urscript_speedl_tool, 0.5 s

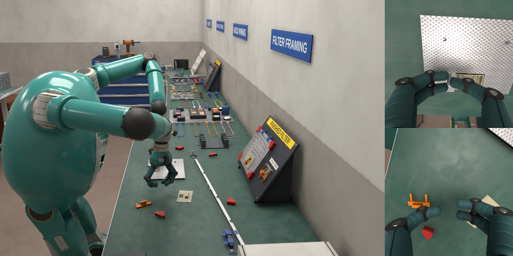R -123 625 1242, -5 100 -4, 79 6 60, 24, tips 0 -21 129, 12 20 131, -12 20 130. L -150 634 1547, 0 100 0, 6 0 -100, 1, tips 0 10 130, 12 -8 130, -12 -8 131. Base. Camera 676, 0 30 95, 100 0 0

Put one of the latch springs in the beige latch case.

speedl(in_tool([-0.195, -0.100, 0.007, 0.12, -0.05, -0.50]), a=5) # right
rq_move(206) # right
set_thumb([0.000, 0.000, 0.000]) # right
set_index([0.000, 0.000, 0.000]) # right
set_middle([0.000, 0.000, 0.000]) # right
speedl(in_tool([-0.055, 0.050, -0.002, 0.00, 0.00, 0.00]), a=5) # left
rq_move(255) # left
set_thumb([0.000, 0.000, 0.000]) # left
set_index([0.000, 0.000, 0.000]) # left
set_middle([0.000, 0.000, 0.000]) # left
set_base([0.000, 0.000, 0.000])
